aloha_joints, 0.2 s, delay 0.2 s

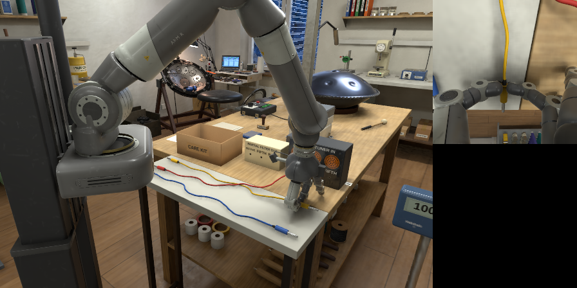R joints 12 43 11 108 -18 33 -44, 590 -18 18, 4 4 -100, 77 63 6, 5, tips 0 -16 157, 30 111 168, 0 12 159, -30 109 169. Torso joints 830. Base. Camera 172 -726 522, 20 91 -36, 98 -22 0
[0.211, 0.748, 0.186, 1.881, -0.315, 0.570, -0.760, 0.03, 0.000, -0.016, 0.157, 0.030, 0.111, 0.168, 0.000, 0.012, 0.159, -0.030, 0.109, 0.169, 0.830, 0.000, 0.000, 0.000]

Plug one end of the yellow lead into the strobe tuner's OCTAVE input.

[0.364, 0.742, 0.366, 1.843, -0.375, 0.687, -1.136, 0.00, 0.000, 0.000, 0.147, 0.030, 0.099, 0.175, 0.000, -0.013, 0.142, -0.030, 0.108, 0.169, 0.830, 0.000, 0.000, 0.000]
